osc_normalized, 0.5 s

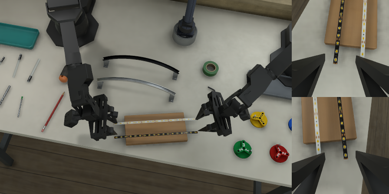R 497 -190 76, -3 43 -90, 98 21 6, 41. L 423 100 73, 15 -47 -87, -95 -32 0, 41. Camera 891 -57 1098, -46 -4 -89, -18 98 5

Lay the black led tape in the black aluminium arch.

[0.047, 0.065, -0.154, -0.108, 0.011, 0.073, -0.25, 0.023, -0.013, -0.078, 0.079, 0.015, -0.001, -0.25]
